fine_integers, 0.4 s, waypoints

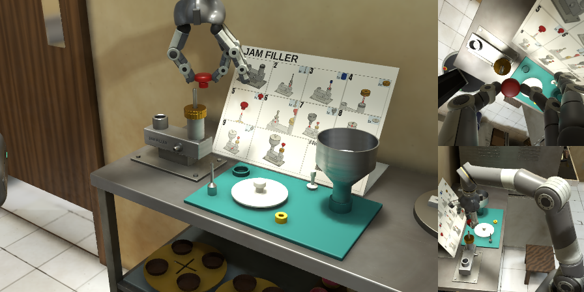R 613 33 254, 4 -1 -100, 91 -41 4, 35, tips 0 -31 175, 30 95 176, 0 27 178, -30 95 176. Base. Camera 261 -991 562, 32 85 -41, 93 -36 -1
61263,3322,25400,26131,16843,417,3503,0,-3108,17530,3034,9459,17630,0,2725,17762,-3034,9461,17598,0,0,0

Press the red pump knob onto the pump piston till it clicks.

59892,5806,25816,26113,17057,293,2046,0,-1466,16986,3034,9448,17638,0,146,16779,-3034,9500,17586,6,0,2
